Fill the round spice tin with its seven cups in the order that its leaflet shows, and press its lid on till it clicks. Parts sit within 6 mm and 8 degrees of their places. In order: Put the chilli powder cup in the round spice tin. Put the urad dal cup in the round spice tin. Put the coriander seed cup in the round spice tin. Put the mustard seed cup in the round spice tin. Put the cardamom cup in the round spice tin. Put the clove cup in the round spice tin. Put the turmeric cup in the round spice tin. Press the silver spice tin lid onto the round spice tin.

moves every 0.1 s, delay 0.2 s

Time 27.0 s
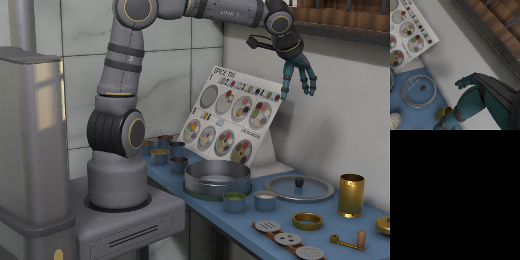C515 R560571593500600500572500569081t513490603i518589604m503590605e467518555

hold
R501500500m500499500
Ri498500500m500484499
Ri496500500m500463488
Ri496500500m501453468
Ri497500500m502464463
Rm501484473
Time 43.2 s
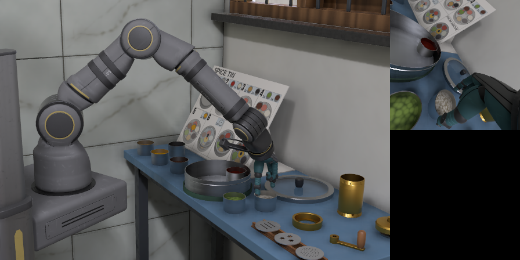C515 R544632593500600500561500579039t513504605i513574606m505536562e468538579

Rt500499500i500499500
Rt500503500i500496500m500500499
Rt500506500i500494500m500500498
Ri501494500m500500497
R500496501t500508500i501493500
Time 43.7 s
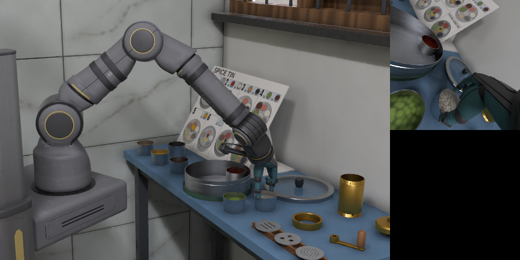C515 R544634594500600500561500579034t513507605i512570605m505537562e469539579

R500489501i501493500m500500497
R499474502t500508499i500494499
R498455504t500507499i500496499m500500497
R490448516t500496500i500506500m500500504
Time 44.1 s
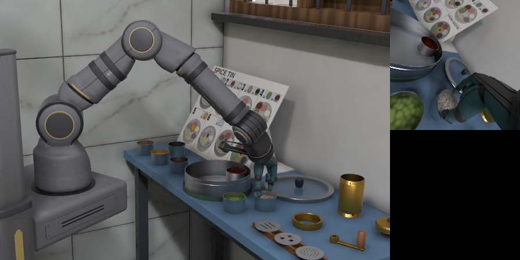C515 R544632594500600500561500579024t513513605i513563605m505537558e469538579

R480455534
R480472533
R486487522
Rm500500501
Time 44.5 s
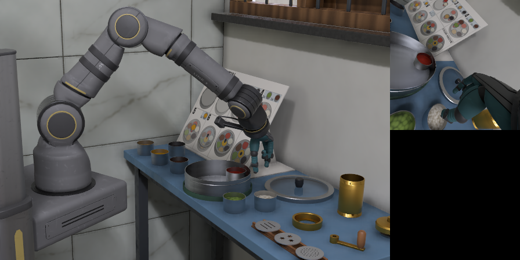C515 R539617602501600500561500579028t513511604i513568605m505536562e458529581

hold
hold
R501493499t500497500i499503500
R503487495t500491500i499509500
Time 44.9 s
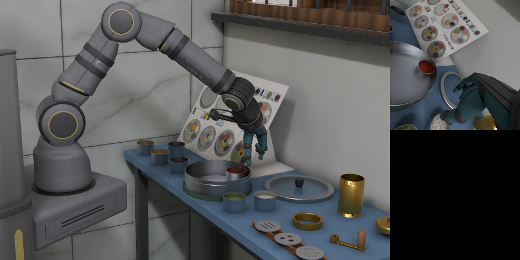C515 R537616604500600500561500579029t513510604i513568605m505536562e457528582

R510489483t500486500i500514500
R516499472t500487500i500512500
R517521471t500491500i500508500
R512539479i500503500
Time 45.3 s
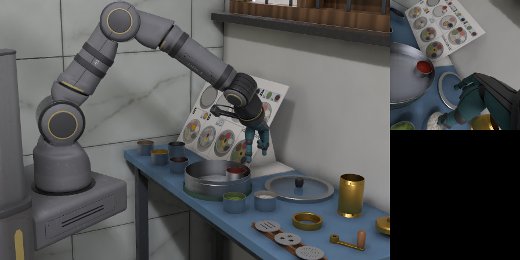C515 R540613599500600500561500579048t513498605i513581605m505536562e458529580

R506544489
R503538496
R501526498
R500516500
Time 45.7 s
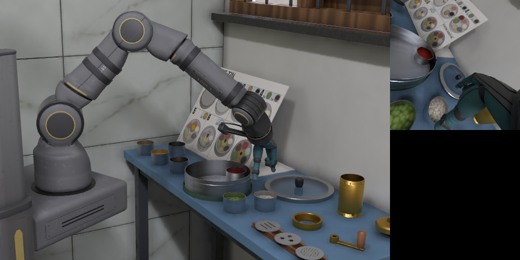C515 R543625594500600500561500579054t512494605i512585605m505536562e465534579

R500508500
hold
hold
hold
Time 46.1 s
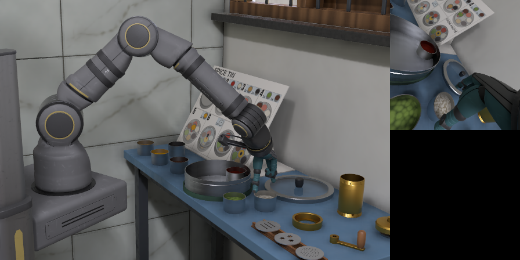C515 R543629594500600500561500579054t512494605i512584605m505536562e467536578

R501508499t500502500i500498500
R502515499t500508500i500493500
R502520498t500511500i500489500
R502519499t500510500i500489500
R501513499t500507500i500495500
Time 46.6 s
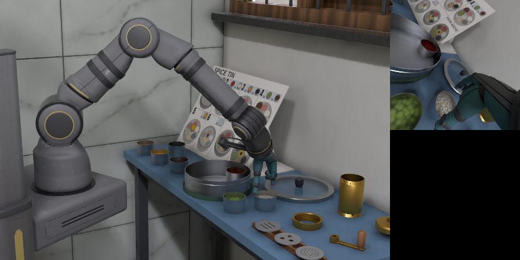C515 R543632593500600500561500579046t513499605i513579606m505536562e469538578

Rt500503500i500497500m500500499
Rt501506500i501493500m500500497
Rt501509500i501490500
Rm500500497
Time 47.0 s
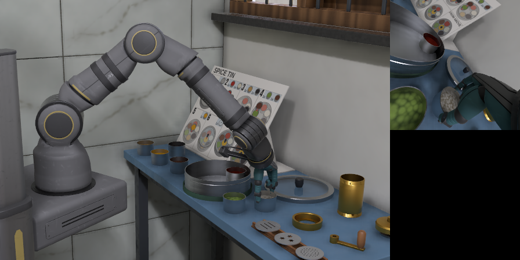C515 R544636593500600500561500579036t513506605i513572606m505536562e470539578

Rt500510499i501489499m500500497
R500496500
R500488500m500500497
R499472502
R497453505
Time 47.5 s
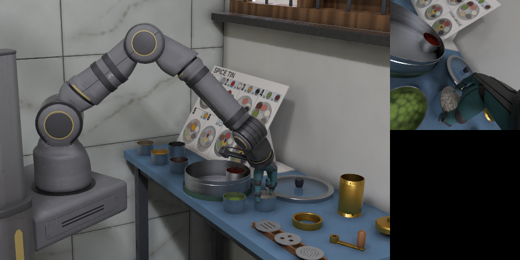C515 R544636593500600500561500579034t513507605i513570605m505537557e470539578

R490447517i500491499m500500498
R478454537500499501500
R469471552
R464487559t501511500m500501498
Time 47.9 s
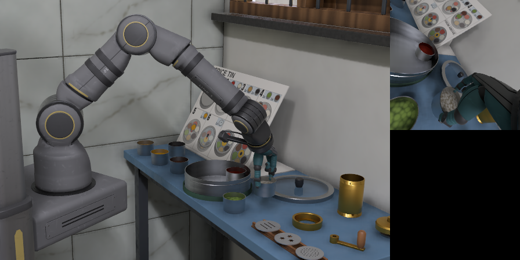C515 R542622596500600500561500579034t513507604i513570605m505537555e462531580

R466499554
R472506544
R481509531
R489508518
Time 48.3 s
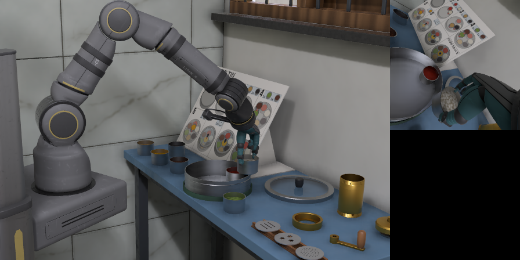C515 R532617612500600500560500580034t513507605i513570605m505537553e454527583

R495505508
hold
hold
hold
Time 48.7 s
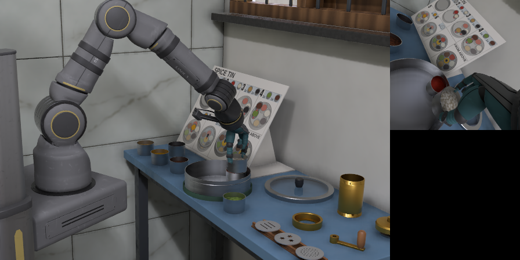C515 R527620620500600500560500580034t513507605i513570605m505538553e452526585

hold
hold
R501500500
R501500499
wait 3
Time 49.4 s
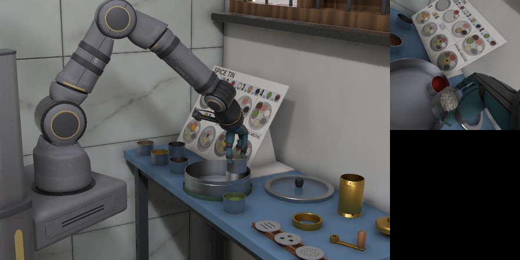C515 R527620620500600500560500580034t513507605i513570605m505538553e453526584

R501508500499500500500
R502517501
R503526501499501500500
R503530501
R502528501e515511505
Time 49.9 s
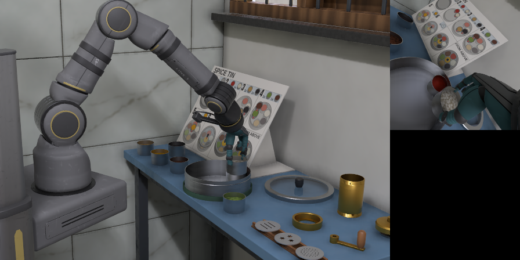C515 R527622620500600500560501580034t513507605i513570605m505538553e454527585

R501523500
R501518500
R500514500
R501509500
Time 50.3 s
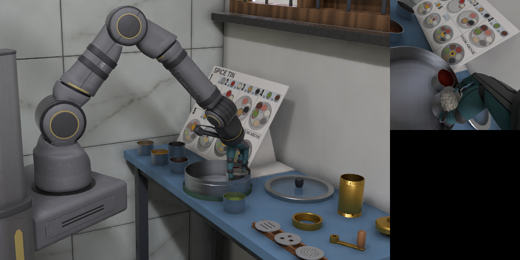C515 R528632620499600499561501579034t513507605i513570605m505538553e460531586

hold
hold
R500501500
hold
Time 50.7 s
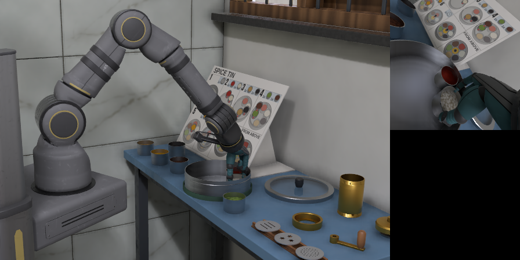C515 R528635620500600499561501579034t513507605i513570605m505538553e461532586

Rt499510499i501490500
Rt499505500i500495500
Rt501500500i500499500
R501500500t500499500i500501500
R501499500t500498500i500501500
R500494500t500498500i500502500
R500486500t500497500i500503500
R494477508t500492500i500509500m500499504
R483471522t499489500i500511500m500500505
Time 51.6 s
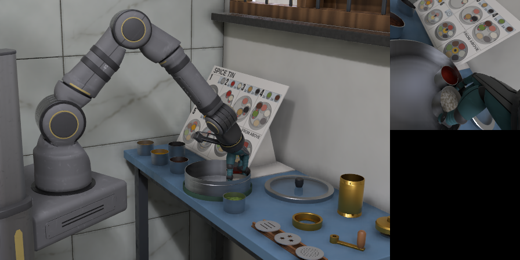C515 R528634620500600499561501579038t513505605i513573605m505538553e460532586

R469472539500499500500t499492500m500500505
R457479553500498500500m500500505
R450488561500497500500m500500504
R447494565500497500500m500500504
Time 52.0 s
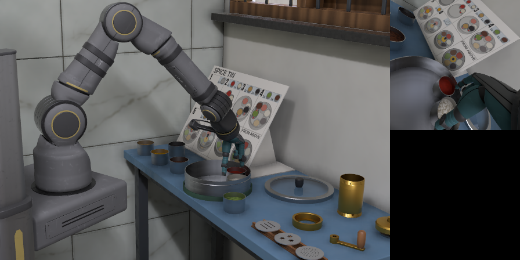C515 R522626627500600499560501580054t512494605i513584605m505537558e451526588

R446498566500497500500m500500502
R445499567500497500500
R445500567
R445500567501497500500
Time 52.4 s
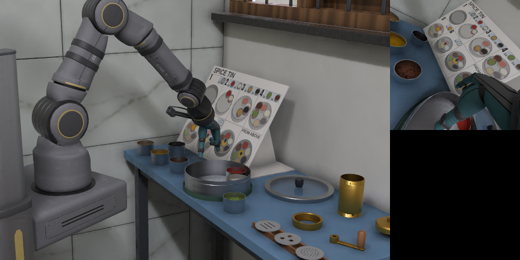C515 R507624646500600499558501581054t512494605i513585605m505537562e445525591

R445500567
R445499567501497500500
R445500568
R445501568500497500500
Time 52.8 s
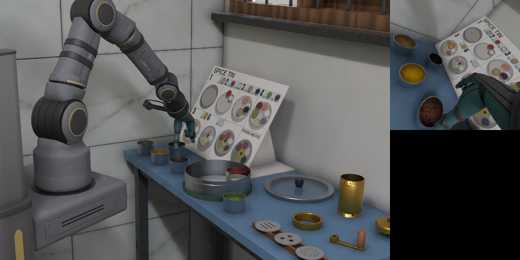C515 R487624670500600499556501583054t512494605i513584605m505537562e433527604

R446504565501497500500
R449507561501497500500
R457512551e466531529
R467517538
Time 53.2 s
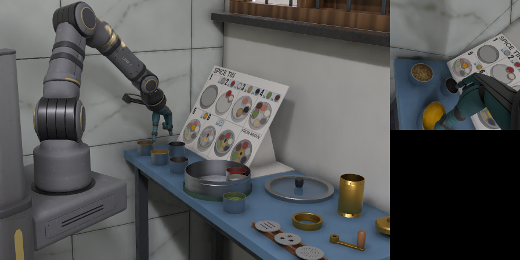C515 R469625692500600499553501585054t512494605i513584605m505537562e419535617

R479518524
R490514512
R497508505
hold
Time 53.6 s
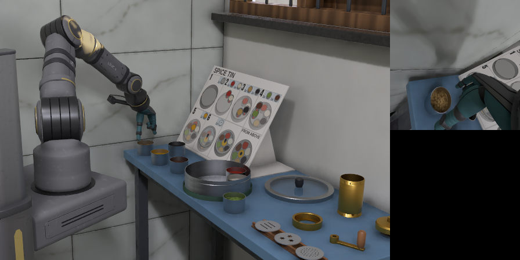C515 R459630704500600499552501585054t512494605i513584605m505537562e413543623

hold
hold
hold
hold
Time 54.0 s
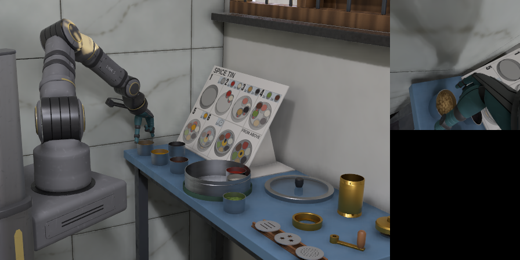C515 R458631705500600500552500585054t512494605i513584605m505537562e413543624

hold
R501499499
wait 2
R502504500t500505500i500494500
R502509500t500511500i500488500
R502512500t500511500i500488500
R501512500t500509500i500491500
R501508500t500502500
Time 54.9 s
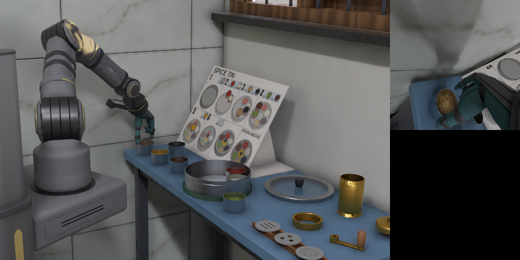C515 R459633705500600500552500585039t513503605i513574605m505537562e414544624

Rt500499500i500499500
Rt500504500i500495500
Rt500509500i500492500m500500497
Rt500512499i501489499
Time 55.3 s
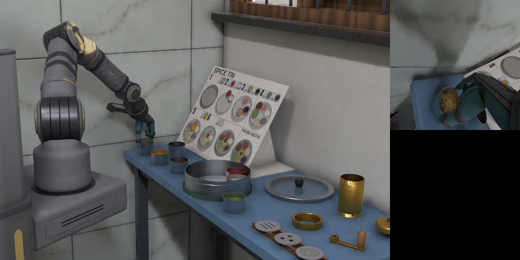C515 R459635705500600500552500585037t513504605i513572605m505537562e414545625

hold
R501495499t500512499i501489499m500500497
R501487498
R504474492m500500497
R510459481t501511500
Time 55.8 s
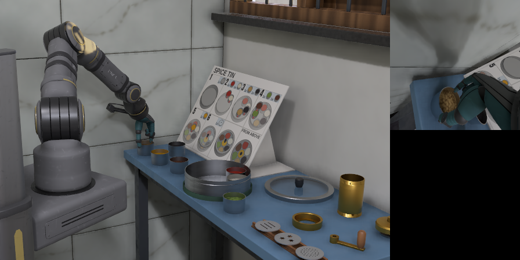C515 R459635705500600500552500585035t512506604i513570605m505537558e414544625

R519454464500495500500m500500498
R528458447500487501500
R535470434500479500500m500500498e551454441
R538480426500475500500
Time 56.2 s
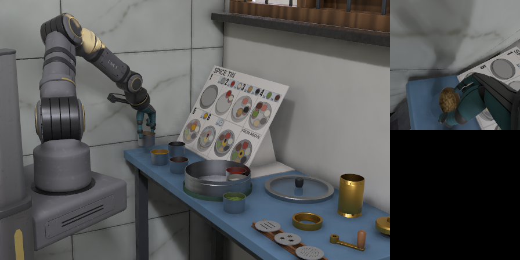C515 R462623698500600500550500587035t512506605i513570605m505537555e418533615

R539488423500474499500
R539494422500475499500m500501499
R540497423500476500500
R540499423500476500500
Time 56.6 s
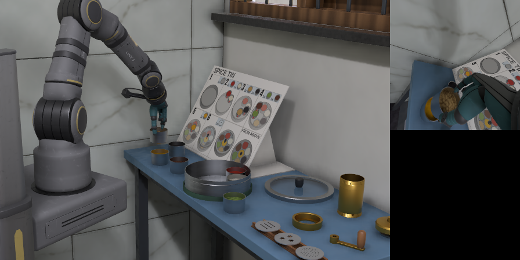C515 R473617677500600500529500596035t513506605i513570605m505537554e431524600

R540499422500477500500
R540500421500477500500
R539501423500477501500
R537502428500475501500
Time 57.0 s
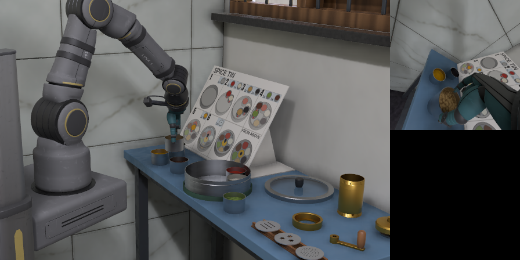C515 R487616649501600500499500600035t513506605i513570605m505538553e439522589

R532505437500479501500
R525509450500486501500e524511503
R517511466
R510510481499498500500
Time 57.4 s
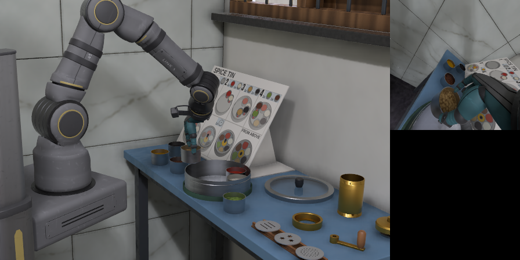C515 R499617627500600501474499597035t513506605i513570605m505538553e448525588

hold
R501503498
hold
hold
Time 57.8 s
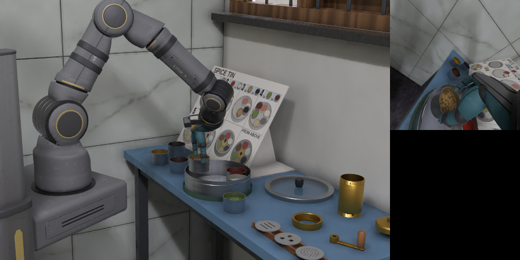C515 R502620621500600501471500596035t513506605i513570605m505538553e451526589

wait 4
R500500501
hold
hold
R500507501
R500515502
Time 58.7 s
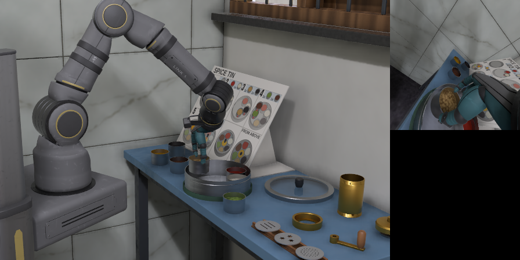C515 R502620621500600500471500596035t513506605i513570605m505538553e451526589

R500524502
R499527501499500500500
R499526500
R499521500
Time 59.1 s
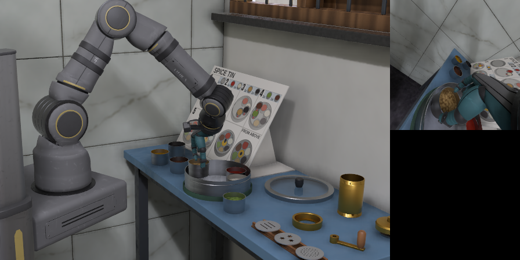C515 R502624621500600500471500596035t513506605i513570605m505538553e453528590

R500517500500500500500
R500513500
R500508500
R500504500
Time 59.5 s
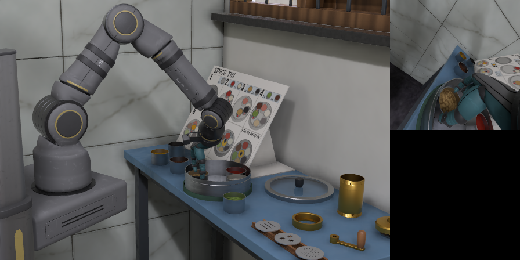C515 R501633621500600499471501596035t513506605i513570605m505538553e457531592

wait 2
Rt500506500i500495500
R501499500t501500500i501500500
Rt500499500i500501500
R501497500t500498500i500501500
R500490500t500498500i500502500
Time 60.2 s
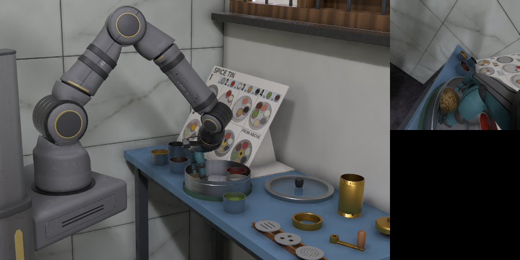C515 R501634621500600500471500596037t513505605i513571605m505538553e457532592

R499482503t500497500i500503500
R496474519t500492500i500509500m500499503
R492470539500502500500t500490500i500511500m500500505
R488475560500515500500t500494500m500500505
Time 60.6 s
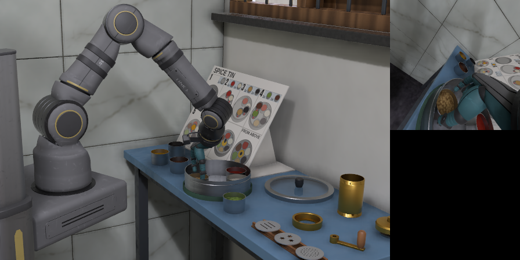C515 R501629623500600499471500596044t512501605i513576605m505538554e455529591

R485483574500530500500t500498500m500500505
R483491581501537500500m500499504
R481495584501538500500m500499504
R481498585501535500500
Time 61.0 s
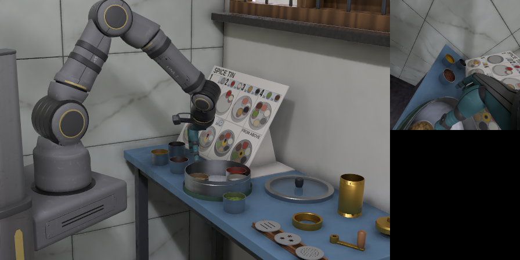C515 R497623644500600499495501600054t512494605i513584605m505537560e446526594

R481499586501534500500
R482501587501536499500e468518549
R482504586501539499500
R482506583501535498500
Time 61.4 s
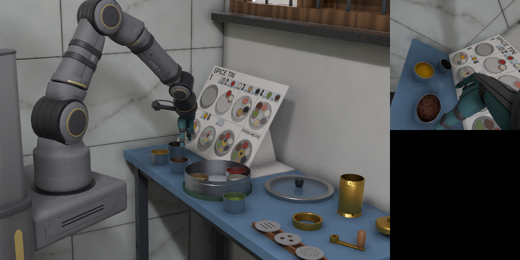C515 R491623668499600499529502596053t512494605i513584605m505536562e442527600

R484508576502528498500
R486513560502517497500
R490518543
R494517524
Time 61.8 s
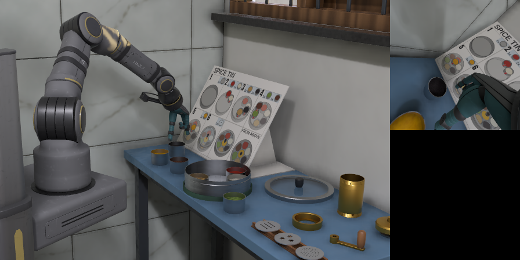C515 R486625694498600499562502578053t512494605i513584605m505536563e426539620

R498512511
R500506503
R501503501500500500500
hold
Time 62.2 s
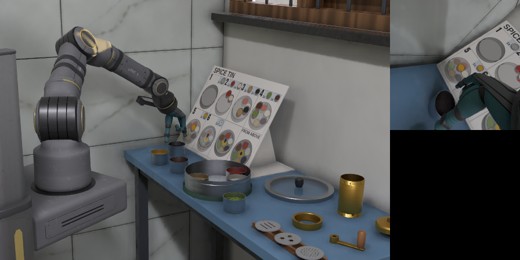C515 R484630702500600500566500575053t512494605i513584605m505536563e421549628

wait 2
R501499499
hold
R501499498
R502499498
hold
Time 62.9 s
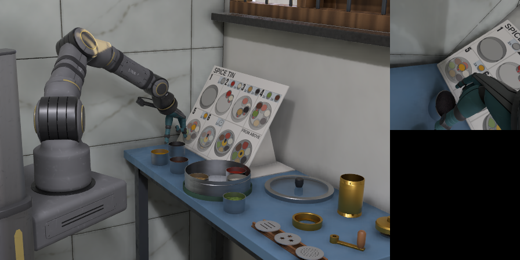C515 R484631702500600500566500575053t512494605i513584605m505536563e421549628

hold
hold
R501505500t500502500i500497500
R501511500t500507500i500491500
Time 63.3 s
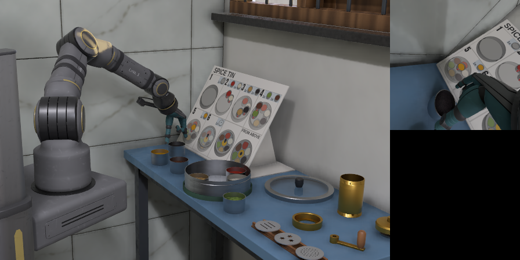C515 R484631702500600500566500575053t512494605i513584605m505536563e422549628

R501514499t500511500i500488500
R501513499t500510500i500488500
R501509499500501500500t500509499i500495500
Rt500502500i500501500
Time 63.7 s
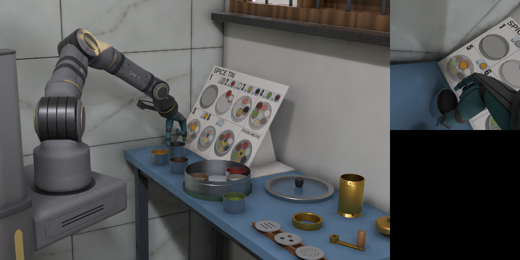C515 R484634702500600500566500575037t512504605i513572605m505536563e423550629

Ri500497500
Rt501504500i501491500m500500498
Rt501509500i501487499m500500497
hold
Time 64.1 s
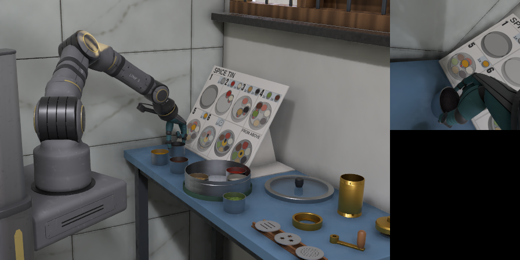C515 R484636702500600500566500575036t512505605i513572605m505536562e423551630

Rt500512500i500489499m500500497
R501498499m500500497
R501491499i501489499
R502482496m500500497
R505466486
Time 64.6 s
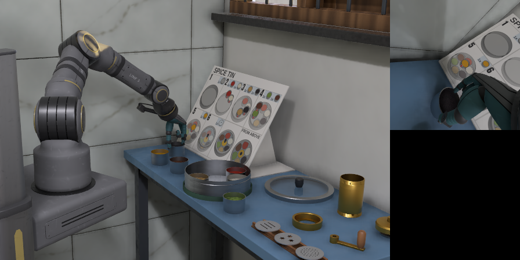C515 R484635702500600500566500575035t513506605i512569605m505537558e423551629

R510454472500501500500
R516453453500509501500m500500498
R522462437500518501500e484468473
R525476425500524501500e481475476
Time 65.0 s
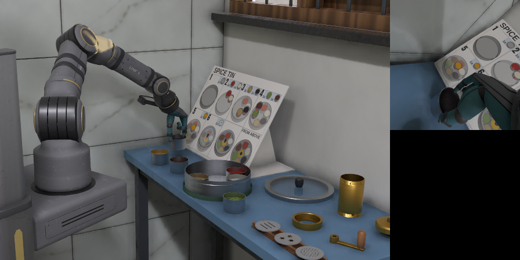C515 R486627698500600500566500575035t512506605i513569605m505537555e422545626

R527487420500527500500m500501499
R528494417500527500500
R529498417499526500500
R529500416499524501500
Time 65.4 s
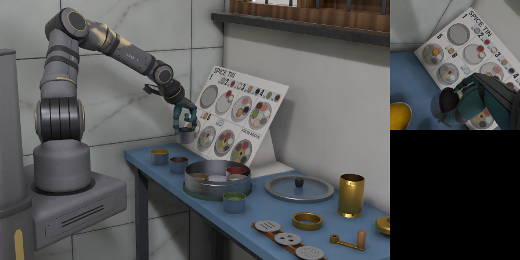C515 R493617677500600501581500558035t512506605i513569605m505537554e417535617

R529501416499524501500
R528501416499524500500
R528501417499524500500
R526501421499525500500
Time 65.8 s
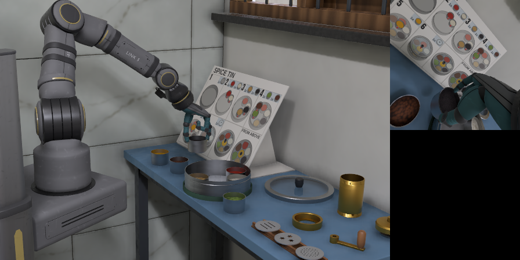C515 R503616647499600501595500531035t512506605i513569605m505538553e417530610

R525502428500525500500
R520506442499518500500
R515510457
R509510474499504500500
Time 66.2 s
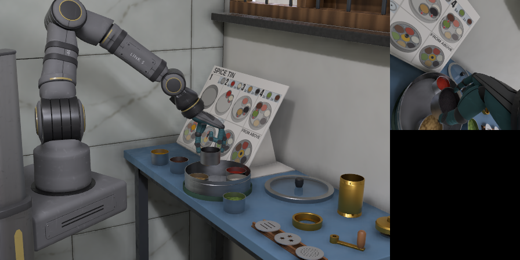C515 R511617624499600501600500507035t512506605i513569605m505538553e419529609

R505508486
R502505495
hold
hold
